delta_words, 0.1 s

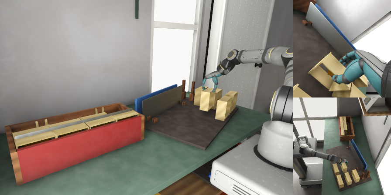R 356 273 1051, -1 100 1, -81 -2 59, 38, tips 13 14 104, 20 65 105, 6 65 106. Base. Camera 428, 1 30 95, 100 -2 0

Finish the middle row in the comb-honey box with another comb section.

R left 16 up 65 near 9 cw 1 close 15t500507499i500497500m500497499 B500500500
